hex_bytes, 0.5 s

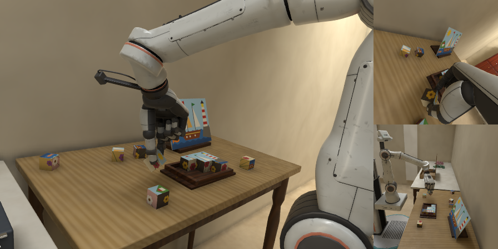R -55 239 673, 8 100 -3, 24 1 97, 18, tips 22 40 176, 21 95 178, 9 64 89, -15 61 79, -31 59 72. Base. Camera 349, 2 21 98, 99 -11 0

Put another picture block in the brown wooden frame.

7AF9D981874F528487F94800800800800800800800800800800800800800800800800800800
